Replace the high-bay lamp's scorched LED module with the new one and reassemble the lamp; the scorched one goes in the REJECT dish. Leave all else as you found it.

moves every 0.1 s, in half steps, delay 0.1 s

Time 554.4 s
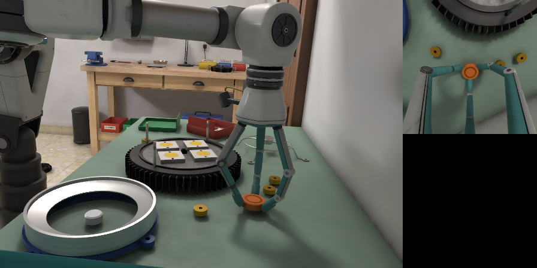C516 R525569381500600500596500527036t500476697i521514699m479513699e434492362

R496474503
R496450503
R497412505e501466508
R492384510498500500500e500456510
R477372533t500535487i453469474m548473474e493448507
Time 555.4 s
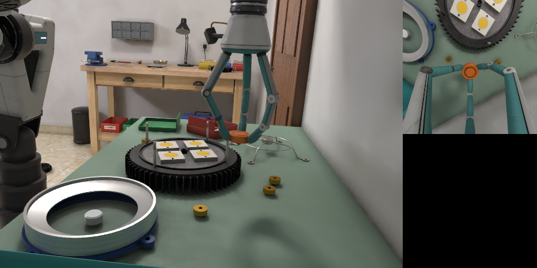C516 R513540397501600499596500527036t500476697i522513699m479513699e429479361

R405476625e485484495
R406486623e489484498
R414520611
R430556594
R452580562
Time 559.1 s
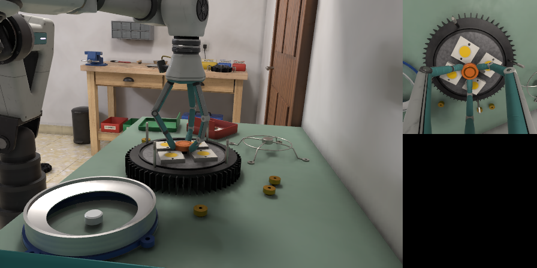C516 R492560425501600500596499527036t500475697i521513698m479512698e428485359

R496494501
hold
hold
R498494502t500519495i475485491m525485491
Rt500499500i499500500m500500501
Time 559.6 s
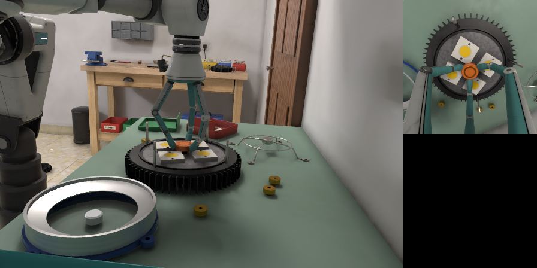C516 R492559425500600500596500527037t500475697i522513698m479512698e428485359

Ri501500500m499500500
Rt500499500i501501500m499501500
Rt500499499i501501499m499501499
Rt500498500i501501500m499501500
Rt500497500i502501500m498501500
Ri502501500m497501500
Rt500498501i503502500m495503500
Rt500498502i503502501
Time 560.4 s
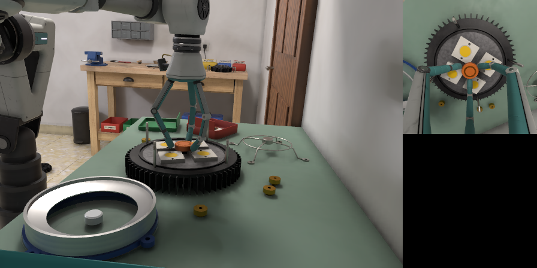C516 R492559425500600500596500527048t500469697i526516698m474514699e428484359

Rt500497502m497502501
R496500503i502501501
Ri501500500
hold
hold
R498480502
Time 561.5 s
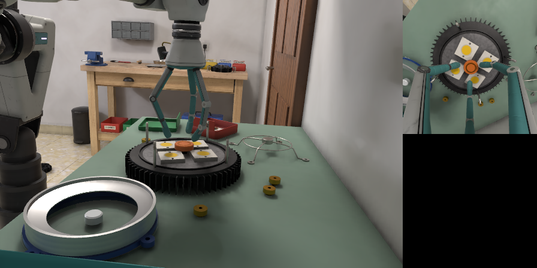C516 R491546423500600500598500520062t500462700i532519699m468518700e425479358

R437454389500528500500t500484500i514508500m486508500
R428482373500526500500t500484500i515508500m485509500
R425502369500526500500t500484500i515508500m485509500e379546437
R425510367498524500500t500484500i515509500m485509500
R425510367498524500500t500483500i515509500m485508500
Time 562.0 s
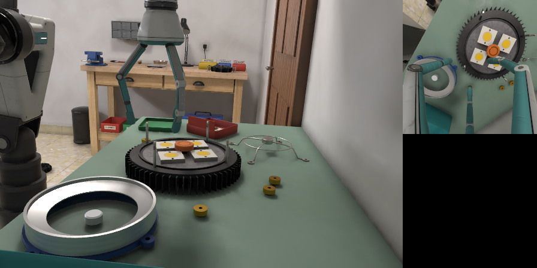C516 R478541400501600501600499502111t500438700i553530700m446531700e402486346

R425512369498524502500t500483500i515509500m486508500
R425514369498526502500t500484500i515508500m486508500
R428522375498526502500t500484500i514508500m486509500
R443540401498524500500t500484499i514508499m485509499
R459558432498520500500t500484495i514508495m486508495
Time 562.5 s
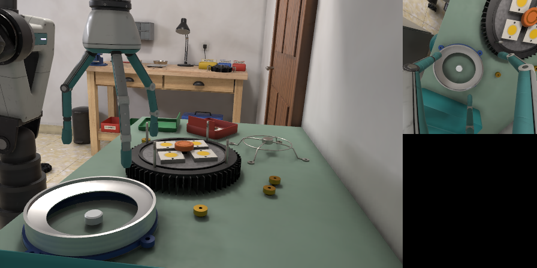C516 R462546370501600501598500482174t500406700i581547700m419547700e379499340

R477556465498514500500t500484492i514508492m486508492
R489542486498510500500t500485489i514508489m486508489
R495520497t500490493
Ri505503496
R498500502
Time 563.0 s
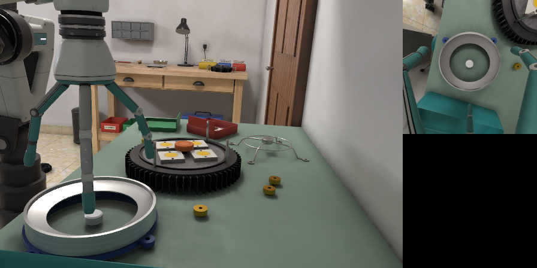C516 R459554365500600500597500475175t500386688i598556688m402557688e373503339

hold
hold
R498514502
R498532502
R498550502
R498556502
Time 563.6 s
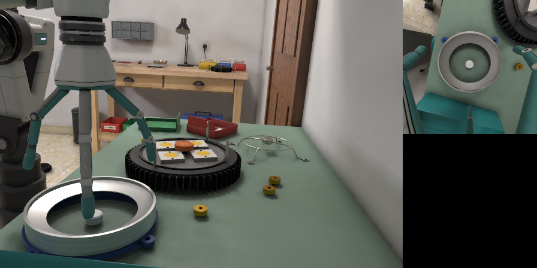C516 R459559365500600500597500475175t500386688i599557688m401557688e373504339

R498550502
R498536502500498500500
R499520504
hold
R498500502500500500500
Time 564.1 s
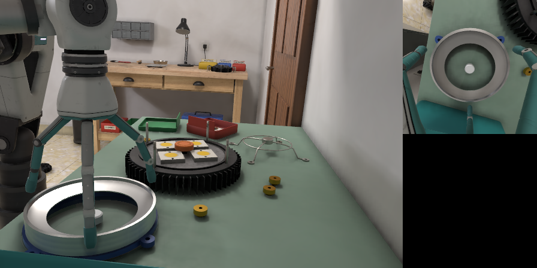C516 R459567365500600500597500476175t500386688i599557688m401557688e372505339

Rt500503502i497499502m503498502
Rt500509506i493496506m508495506
Rt500512508i490494508m510494508
Rt500511508i490494508m509495508
Rt500511506i490494507m509495507
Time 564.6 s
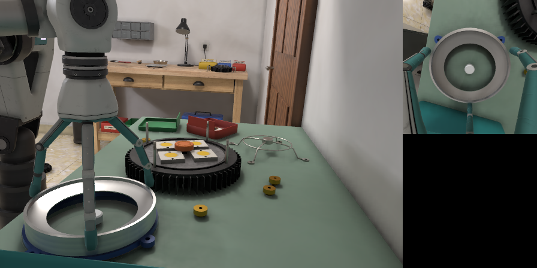C516 R459567365500600500597500476175t500396696i591552695m409552695e372505339

Rt500502500i497498501m502499501
Rt500506501i490494503m509494502
Rt500512503i483490505m517490505
Rt500515505i481489507m519489506
hold
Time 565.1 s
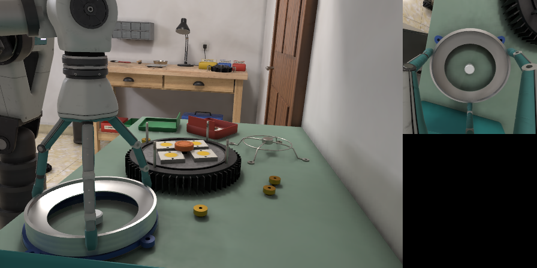C516 R459566365500600500597500476175t500398696i589552696m411551695e372505339

hold
R498480502
R498458502
R499424504
R501394508
R511374526
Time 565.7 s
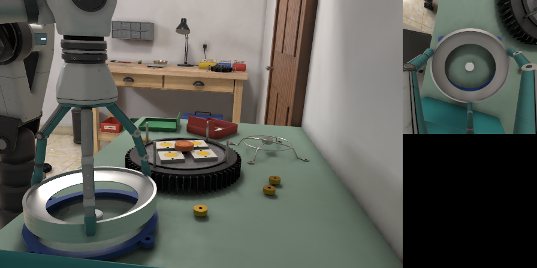C516 R460554366500600500597500476175t500398696i589552696m411552695e373503339

R523372549e560450507
R542398586e579436512
R557432614e597430519
R567466632500502500500e604434526
R572484641e612440535
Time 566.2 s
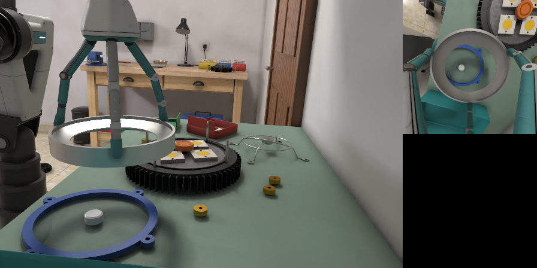C516 R469538382500600500597500476175t500398696i589552696m411552695e390491342

R571490644500502500500e609440541
R571492644
R571492644
R570496642502502500500
R564512629e597466564
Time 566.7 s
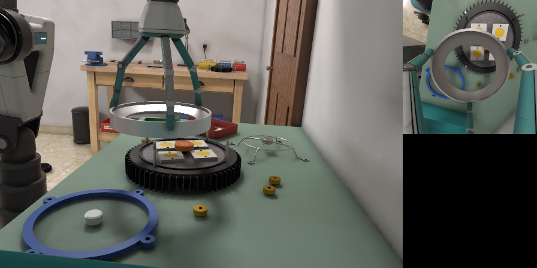C516 R484537411499600499597501474175t500398696i589552696m411552695e416478353

R552528608e581482556
R533542571
R515546538
R504542513
R498538502
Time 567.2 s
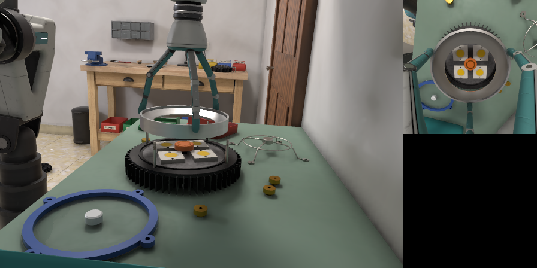C516 R492545426499600500596501474175t500398696i589552696m411552695e427477361

R498532500
R496532501
R496530503
R498530502
R498530502
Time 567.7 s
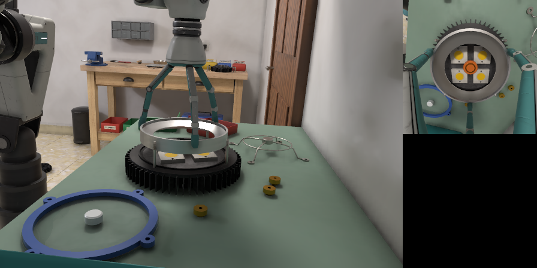C516 R492553426499600500597501474175t500398696i589552696m411552695e428480360

R498528502
R498518502
hold
hold
hold
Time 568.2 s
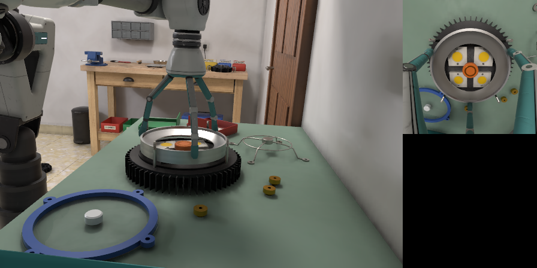C516 R492557426500600500597501474175t500398696i589552696m411552695e428482360

hold
hold
hold
R498494502
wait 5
R498498500
R498500500500500498500
R498504500
R498506502
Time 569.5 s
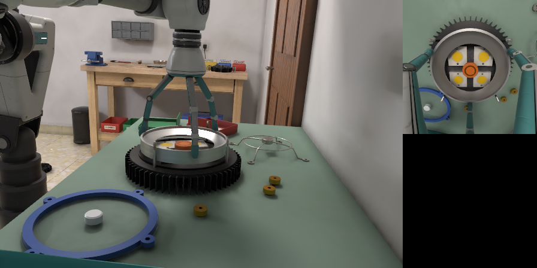C516 R492557426500600500597500474175t500398696i589552696m411552695e428483360

R498508502
R498508502
R498510502
hold
R498504502i482488506
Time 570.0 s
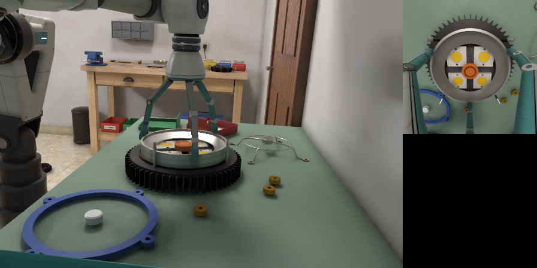C516 R492559426500600500597500474175t500398696i589552696m411552695e428484359

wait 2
Rt500507503i491495504m509495504
Rt500501500i500501500m500500501
Rt500499499i501501499m499501499
Rt500499499i501500499m499500499
Rt500498499i502500499m499500499
Rt500497498i502501498m498501498
Rt500491494i507504494m493504494
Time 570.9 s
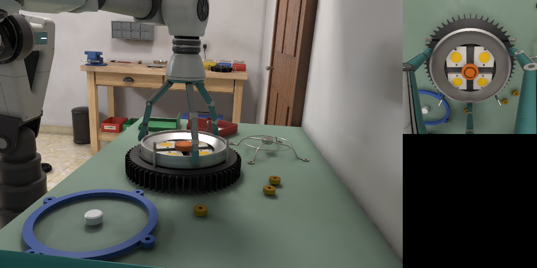C516 R492560426500600500597500474175t500393693i592553693m408553693e428484360

Ri507504494
Rm495503496
Rt500498499
R498488502e498490502
R496472503
